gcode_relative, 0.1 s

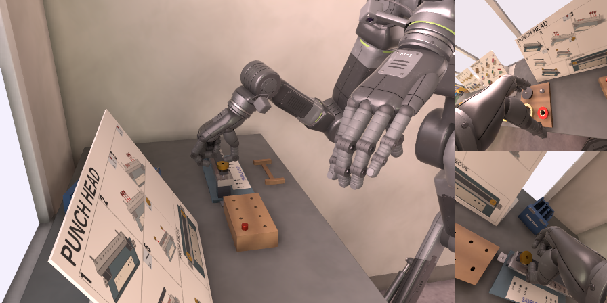R 373 -391 78, -1 0 -100, 90 -45 0, 18, tips 9 24 106, 17 69 107, 7 44 74, -10 40 66, -21 39 59. L 413 24 259, 0 0 -100, -100 0 0, 96, tips 15 12 123, 21 -106 124, 4 -106 125, -13 -107 122, -28 -104 102. Base. Camera 810 283 462, -52 -75 -40, -82 58 -1

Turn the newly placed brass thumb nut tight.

T1 G91 G1 X-7.5 Y7.3 Z0.5 A0.0 B0.4 C0.7 S17.0
T2 G91 G1 X-1.4 Y0.1 Z0.5
